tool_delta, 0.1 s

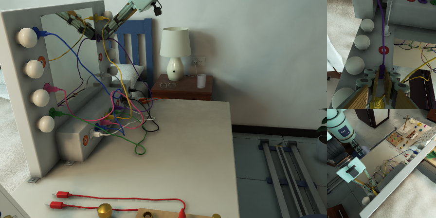R -221 151 1077, -75 64 14, -18 1 -98, 12. Camera 479, -1 41 91, 100 2 0

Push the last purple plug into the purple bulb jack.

R495500506500499500488
